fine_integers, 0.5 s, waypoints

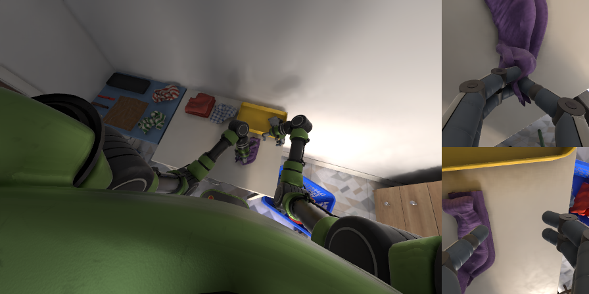R 552 -156 853, 0 0 -100, 1 -100 0, 65, tips 0 -42 145, 12 40 147, -12 40 146. L 393 -2 855, 1 -1 -100, -73 -68 0, 0, tips 0 10 145, 12 -2 147, -12 -5 147. Base. Camera 90 17 1670, 37 12 -92, 31 -95 0
55208,-15602,85252,-31395,-235,4,6469,0,-4172,14539,1152,3992,14671,-1151,4022,14639,39310,-164,85475,28753,-12589,122,0,0,1031,14463,1151,-182,14723,-1152,-497,14673,0,0,0

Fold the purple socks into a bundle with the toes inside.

55210,-16056,85388,-31398,-235,2,6505,0,-4129,14528,1152,3984,14661,-1151,3998,14630,39524,-372,85451,28859,-12511,-221,0,0,-320,13844,1151,1114,14110,-1151,718,14062,-4,6,-3
